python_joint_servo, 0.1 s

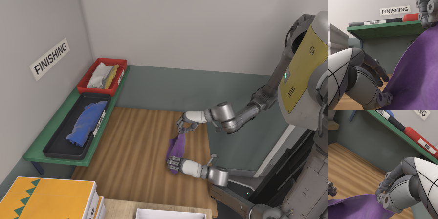R joints 0 12 -59 108 -40 -63 62, 459 12 182, 33 8 -94, 93 13 34, 0, tips 19 50 132, 25 59 135, 6 57 134, -11 55 131. L joints -4 20 -52 68 -105 -56 166, 465 115 60, 78 -27 -57, -63 -44 -64, 22, tips 16 -33 134, 25 -71 135, 7 -70 135, -11 -68 131. Torso joints 939. Base. Camera 363 647 885, 22 -71 -66, -94 -33 4
right.servo_j([0.005, 0.215, -1.027, 1.888, -0.698, -1.095, 1.075])
right.gripper.move(0.000)
right.move_thumb(0.019, 0.050, 0.132)
right.move_index(0.025, 0.059, 0.135)
right.move_middle(0.006, 0.057, 0.134)
right.move_ring(-0.011, 0.055, 0.131)
left.servo_j([-0.071, 0.344, -0.905, 1.191, -1.827, -0.981, 2.903])
left.gripper.move(0.022)
left.move_thumb(0.016, -0.033, 0.134)
left.move_index(0.025, -0.071, 0.135)
left.move_middle(0.007, -0.070, 0.135)
left.move_ring(-0.011, -0.068, 0.131)
torso.move(0.939)
base.move(0.000, 0.000, 0.000)

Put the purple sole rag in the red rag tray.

right.move_thumb(0.019, 0.059, 0.128)
right.move_index(0.023, 0.051, 0.132)
right.move_middle(0.006, 0.055, 0.133)
left.servo_j([-0.074, 0.344, -0.907, 1.190, -1.829, -0.984, 2.905])
left.gripper.move(0.018)
left.move_thumb(0.016, -0.035, 0.134)
left.move_index(0.025, -0.069, 0.135)
left.move_middle(0.007, -0.066, 0.135)
left.move_ring(-0.011, -0.067, 0.131)
